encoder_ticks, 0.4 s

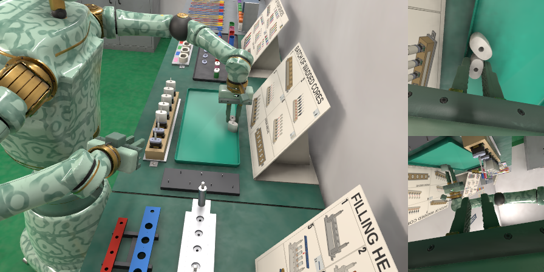R joints -32 66 45 135 152 -64 135, 359 -243 166, 26 91 -33, -96 28 1, 18. L joints 101 16 -95 66 -120 101 -69, 615 98 31, 0 0 -100, -100 -3 0, 20. Torso joints 227. Base. Camera 540 -873 678, -2 80 -60, 100 6 5
1680,2796,2561,3588,3773,1317,3589,18,3198,2230,963,2800,679,3194,1260,20,227,0,0,2048

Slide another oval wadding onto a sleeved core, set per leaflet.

1680,2796,2561,3588,3773,1317,3589,18,3261,2236,963,2814,701,3249,1246,20,227,0,0,2048
